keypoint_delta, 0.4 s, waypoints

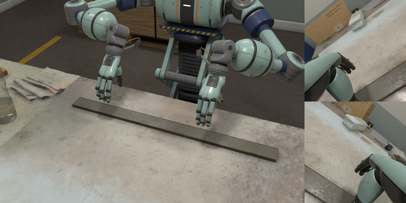R -172 734 1060, 0 100 0, -41 0 -91, 88, tips 15 -5 124, 21 98 126, 4 98 125, -13 99 122. L 152 735 919, 0 100 0, 42 0 91, 91, tips 15 5 124, 21 -103 125, 4 -100 125, -13 -101 122. Camera 845, -2 60 80, 100 4 0

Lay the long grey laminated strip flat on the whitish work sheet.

R500485500502500504498500496t500500500i500500500m500500500r500500500 L500484499499500496502501504t501500500i500504501m500501500r500503500
